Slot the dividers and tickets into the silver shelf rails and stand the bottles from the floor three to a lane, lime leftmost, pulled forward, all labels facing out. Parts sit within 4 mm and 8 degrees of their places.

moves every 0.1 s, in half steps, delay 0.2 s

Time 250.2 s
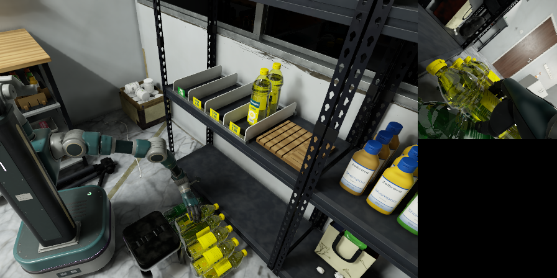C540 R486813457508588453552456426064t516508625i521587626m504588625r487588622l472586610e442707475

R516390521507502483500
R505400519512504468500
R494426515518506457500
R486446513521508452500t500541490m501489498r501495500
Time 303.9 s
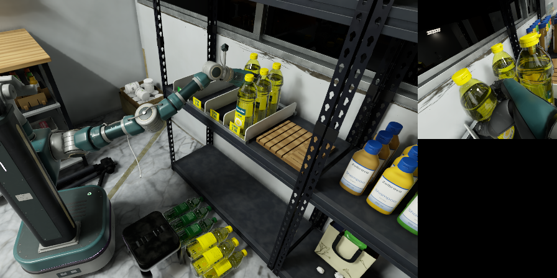C540 R551637523544548576587498451068t514508625i521590625m504591625r487587622l473586609e443654464

Rt501494500i500506500m500505500r500504500l500506498
Rt501499500i500499500m500498500l500504499
Ri500496500m500495500l500502499
Ri500496500m500495500
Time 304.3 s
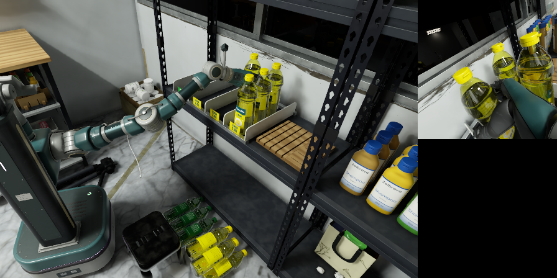C540 R551637523544548576587498451089t514497624i521601625m503602625r487597622l473594607e443654464

hold
Ri500499500
Rt500503500i500497500m500498500r500498500l500499501
R499500497t500506501m500499500
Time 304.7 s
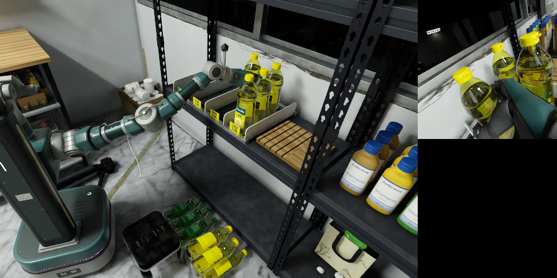C540 R551637523544548576587498451083t515498624i521596625m504596625r487596622l473596606e443654464

R500498496t500512501i500495501m500497500r500494500l500495502
R499498497t500505500i500496500m500496500r500496500l500498501
Rt500507500i500491500m500490500r500492500l500495501
Rt500509500i500490500m500488500r500489500l499491501
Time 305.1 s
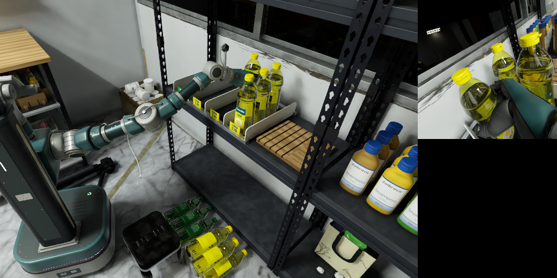C540 R552637523544548576587498451072t515506625i521592626m504594625r487592622l473592608e443654465

Rt500499500i500502500m500488500r500489500l499494501
Rt500512499i500494500m500498499r500498500l500499500
Rt501529496i500487499m501496499
Rt503542491i500480498m501493498r500502500
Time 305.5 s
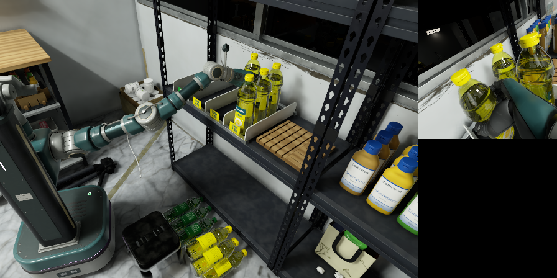C540 R552637523544548576587498451065t515507625i521587626m504586626r487582622l472585609e442654465

Rt503539492m501490499r501495499
Rt503539490i499477497m500486498l500497500
Ri499476497
R496494500r500494500
R496490500
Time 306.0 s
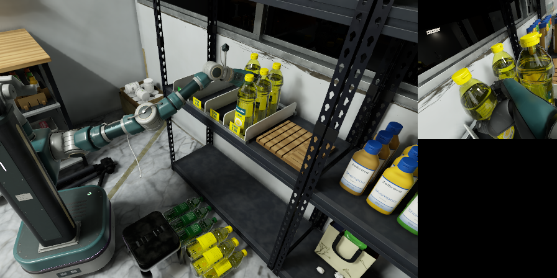C540 R552637523544548576587498451060t515511624i521587625m504587625r488583621l473584609e442654465

R494486499500498500500
R489484498500496500500
R489490496501496498500t505536491i500478498
R490498497
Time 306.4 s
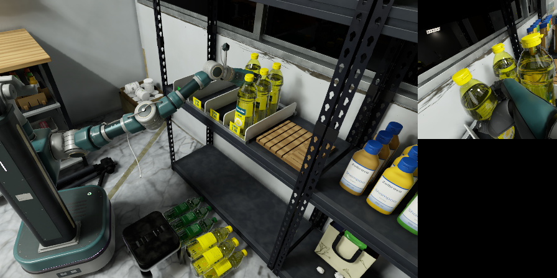C540 R552636524542549576588498452060t513512624i520586625m503587625r487583622l473582609e441652467

R492506498t506535492i500480498m501488498
R494504499t504526496i500485499m501491499r501496500
Rt501509500i500495500m500497500r500499500
Rt499500500i500501500m500501500r500501500
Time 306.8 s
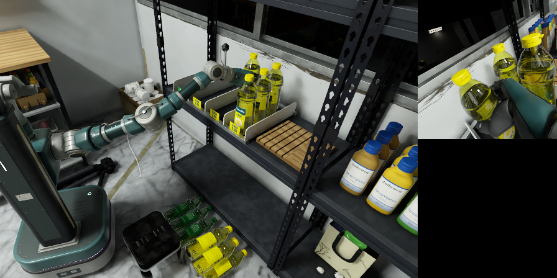C540 R551637523542548577588498453060t514511624i520586625m503587625r487583622l473582609e443654464

Rt499499500i500501500m500501500r500502500l500502500
R496502500t499500500i500501500m500502500r500502500l500503500
Rt499499500i500501500m500502500r500502500
Rt500495499i500504500m500505500r500505500l500503500
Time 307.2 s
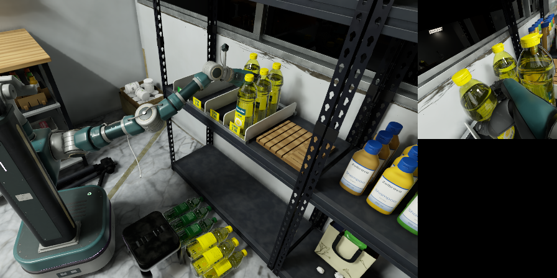C540 R551637523542548577588498453066t514508625i520589625m503589626r487585622l473584609e443654464

Rt501488499i500511500m501511500r500511499l500507499
Rt501490500i500511500r501510500l500508498
Ri500505500m501504500r501505500l500506498
Rt501499500i500497500m500498499l499504498
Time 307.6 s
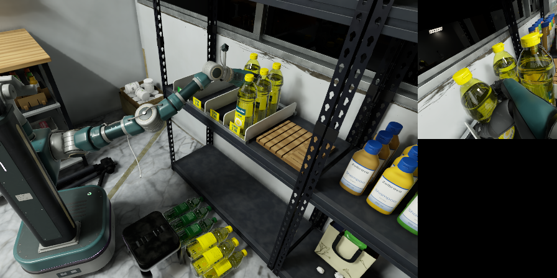C540 R551637523542548577588498453077t514503624i521595626m503595626r487591622l473589609e443654464

Rt501501500i500495500m500496500r500499500
Ri500496500m500496500
hold
hold
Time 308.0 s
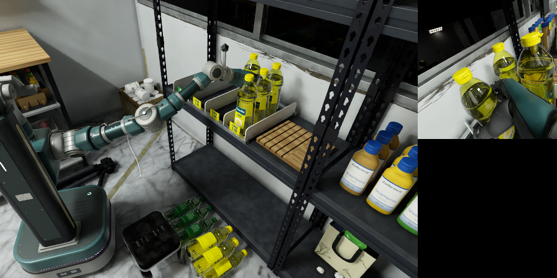C540 R551637523542548577588498453085t515497624i521597626m504598625r488596622l473593608e443654464

R482480487t500497500i501502500m500503500r500503500l499506497
R468456475t500496500i501504500m500505500r500505500
R451434457500498500500i500504500m500504500r500504500l499506497e500496456
R436430451l499505498
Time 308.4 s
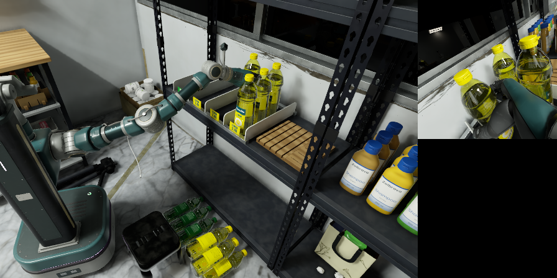C540 R548633521542548577588498453088t515495624i521599625m504598625r488599622l473595607e443654460

R419446448495498501500
R407474453489498503500
R397508465481498505500
R394534480474498505500
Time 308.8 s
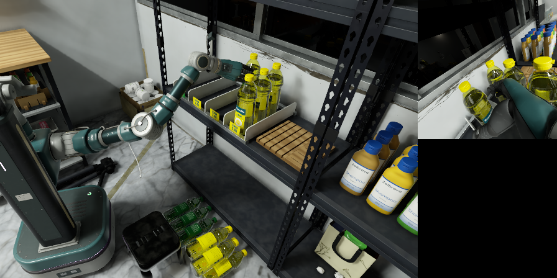C540 R534622511541550576589497454091t515494624i521600626m504600625r488600622l472599605e443654449

R393550489470498508500e495522449
R396558492469498510500e495518460
R398562496467498509500
R399566499467496509500
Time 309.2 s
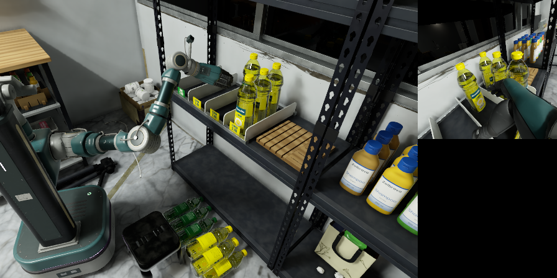C540 R509633506538567564589493455091t515494624i521600626m504600625r488601622l472600605e441660433

R402572501468494511500
R408576502468492511500e495508481
R416582502468488511500e497512485
R419588504470486512500e498512487
